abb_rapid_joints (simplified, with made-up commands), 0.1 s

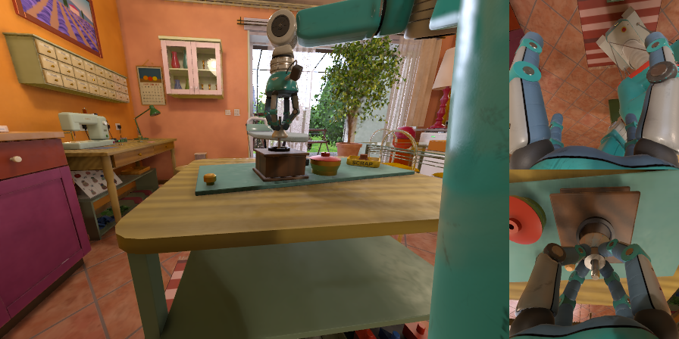R joints 112 96 -97 103 110 -90 15, 432 -450 928, 0 -1 -100, 98 20 -1, 16, tips 0 -14 123, 16 0 123, 0 15 123, -15 0 123. L joints 146 39 -90 58 -43 115 -33, 411 84 1206, 0 0 -100, 0 -100 0, 126, tips 0 73 123, 73 0 123, 0 -73 123, -73 0 123. Torso joints 280. Base. Head -45 14. Camera 146 -66 923, 69 -69 -24, -71 -71 0
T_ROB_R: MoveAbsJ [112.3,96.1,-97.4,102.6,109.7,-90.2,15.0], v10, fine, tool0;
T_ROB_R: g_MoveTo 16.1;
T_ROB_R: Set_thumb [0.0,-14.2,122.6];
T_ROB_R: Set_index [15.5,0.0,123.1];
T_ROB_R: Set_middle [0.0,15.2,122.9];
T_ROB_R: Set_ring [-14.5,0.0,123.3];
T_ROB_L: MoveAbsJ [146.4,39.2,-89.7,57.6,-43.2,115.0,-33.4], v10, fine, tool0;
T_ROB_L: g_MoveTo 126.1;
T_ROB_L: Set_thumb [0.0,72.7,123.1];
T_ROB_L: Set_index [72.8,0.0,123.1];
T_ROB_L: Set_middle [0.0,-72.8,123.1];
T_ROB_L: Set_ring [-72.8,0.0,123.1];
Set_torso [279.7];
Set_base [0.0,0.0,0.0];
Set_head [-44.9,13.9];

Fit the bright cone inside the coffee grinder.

T_ROB_R: MoveAbsJ [109.6,96.3,-98.1,104.1,108.4,-86.7,15.3], v150, fine, tool0;
T_ROB_R: g_MoveTo 1.4;
T_ROB_R: Set_thumb [0.0,2.4,112.4];
T_ROB_R: Set_index [-10.3,0.0,106.8];
T_ROB_R: Set_middle [0.0,-9.8,106.8];
T_ROB_R: Set_ring [11.4,0.0,106.7];
T_ROB_L: MoveAbsJ [146.4,39.2,-89.7,57.7,-43.2,115.0,-33.4], v10, fine, tool0;
